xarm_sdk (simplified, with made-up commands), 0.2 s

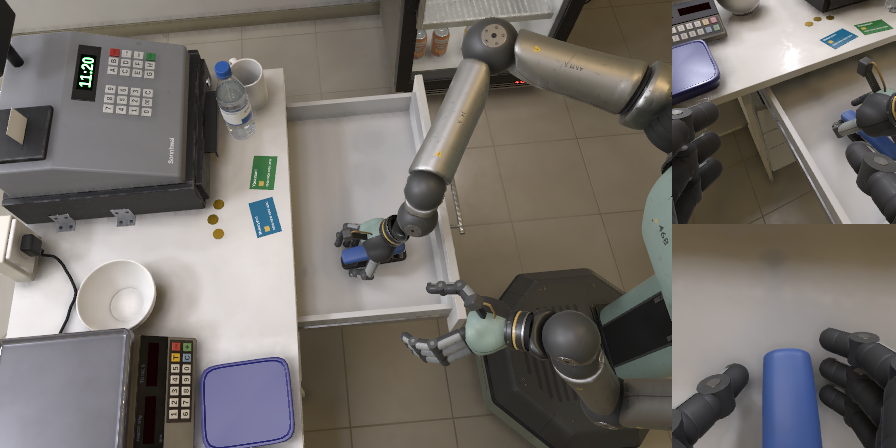R 652 -171 722, 54 -2 -84, 10 -99 9, 50, tips 0 -35 144, 23 33 146, 0 33 147, -23 33 146. L 544 32 946, 79 -34 -51, -46 -88 -12, 90, tips 0 54 145, 23 -53 147, 0 -53 147, -23 -53 147. Camera 682 257 1855, 0 -41 -91, -100 8 -3
right.set_servo_cartesian([652.0, -171.5, 722.0, 173.7, -32.5, 9.0])
right.set_gripper_position(339)
right.move_thumb(0.0, -34.7, 144.4)
right.move_index(23.0, 33.3, 146.4)
right.move_middle(0.0, 33.3, 146.8)
right.move_ring(-23.0, 32.9, 146.4)
left.set_servo_cartesian([543.9, 31.6, 946.3, -167.2, -58.5, -38.4])
left.set_gripper_position(604)
left.move_thumb(0.0, 54.3, 144.7)
left.move_index(23.0, -53.0, 146.7)
left.move_middle(0.0, -53.1, 146.8)
left.move_ring(-23.0, -53.1, 146.8)

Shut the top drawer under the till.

right.set_servo_cartesian([650.0, -176.4, 749.9, 174.1, -33.1, 8.3])
right.move_thumb(0.0, -34.9, 144.3)
right.move_index(23.0, 33.9, 146.1)
right.move_middle(0.0, 33.4, 147.1)
right.move_ring(-23.0, 33.1, 146.2)
left.set_servo_cartesian([543.7, 31.7, 946.4, -167.2, -58.5, -38.4])
left.set_gripper_position(603)
left.move_thumb(0.0, 54.3, 144.6)
left.move_index(23.0, -53.4, 146.8)
left.move_middle(0.0, -53.4, 146.8)
left.move_ring(-23.0, -53.4, 146.8)
